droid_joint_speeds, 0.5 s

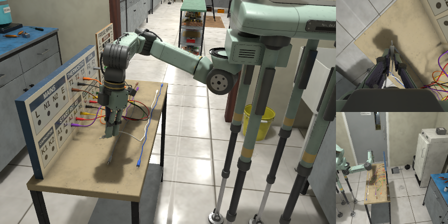R joints 19 105 -78 110 102 -89 42, 602 308 922, 10 12 -99, 78 -63 0, 10. Torso joints 596. Base. Camera 363 1019 1410, 6 -87 -49, -99 -10 4

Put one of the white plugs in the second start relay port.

[0.25, -0.02, -0.25, -0.15, -0.20, 0.09, 0.84, 1.00, 0.000, 0.000, 0.000, 0.000]
